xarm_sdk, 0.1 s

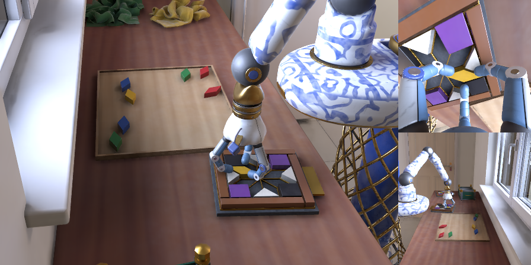R 379 244 27, 0 1 -100, 51 -86 -1, 40, tips 0 -29 132, 24 14 132, -24 13 132. Base. Camera 640 1050 667, -17 -82 -54, -98 18 3
arm.set_servo_cartesian([378.7, 244.4, 27.3, -179.3, -0.1, 30.4])
arm.set_gripper_position(241)
arm.move_thumb(0.0, -29.3, 132.2)
arm.move_index(24.2, 13.6, 132.3)
arm.move_middle(-23.9, 13.2, 132.2)
base.move(0.0, 0.0, 0.0)

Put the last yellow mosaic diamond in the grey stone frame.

arm.set_servo_cartesian([378.7, 244.4, 27.1, -179.3, -0.1, 30.4])
arm.set_gripper_position(266)
arm.move_thumb(0.0, -30.0, 132.3)
arm.move_index(26.7, 15.0, 132.3)
arm.move_middle(-26.6, 15.6, 132.2)
base.move(0.1, 0.0, 0.0)
